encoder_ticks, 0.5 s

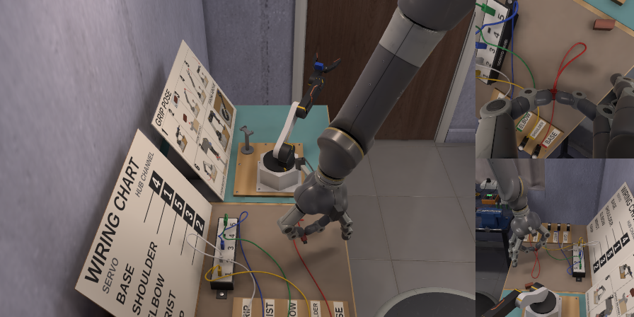R joints -32 35 -8 128 39 7 116, 492 194 74, 21 9 -97, -65 -73 -21, 4, tips 0 -16 158, 30 101 173, 0 11 160, -30 101 173. Torso joints 873. Camera 321 830 888, 34 -66 -66, -91 -42 -5
1682,2442,1952,3501,2497,2128,3365,4,0,-16,158,30,101,173,0,11,160,-30,101,173,873

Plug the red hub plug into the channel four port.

1654,2462,1976,3530,2458,1872,3407,0,0,-1,148,30,97,175,0,-12,144,-30,98,175,872
